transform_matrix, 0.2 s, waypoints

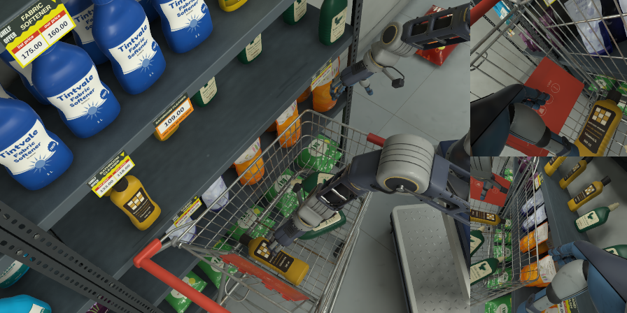R 519 -322 978, 0 0 -100, 100 0 0, 81, tips 13 -10 103, 18 89 104, 3 90 105, -11 90 102. L 752 3 753, 13 -9 -99, -83 -55 -6, 81, tips 12 8 104, 18 -86 105, 3 -86 105, -11 -87 102. Camera 708 463 2085, 11 -49 -87, -99 3 -15
right matrix: 0.000 1.000 -0.002 0.519 1.000 0.000 0.000 -0.322 0.000 -0.002 -1.000 0.978; gripper: 0.081; thumb: 0.013 -0.010 0.103; index: 0.018 0.089 0.104; middle: 0.003 0.090 0.105; ring: -0.011 0.090 0.102
left matrix: 0.540 -0.832 0.128 0.752 -0.828 -0.552 -0.094 0.003 0.148 -0.055 -0.987 0.753; gripper: 0.081; thumb: 0.012 0.008 0.104; index: 0.018 -0.086 0.105; middle: 0.003 -0.086 0.105; ring: -0.011 -0.087 0.102

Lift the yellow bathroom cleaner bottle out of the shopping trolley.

right matrix: 0.000 1.000 -0.001 0.520 1.000 0.000 0.000 -0.322 0.000 -0.001 -1.000 0.978
left matrix: 0.648 -0.754 0.104 0.761 -0.756 -0.654 -0.036 -0.002 0.095 -0.055 -0.994 0.702; thumb: 0.013 0.008 0.104; index: 0.018 -0.087 0.105
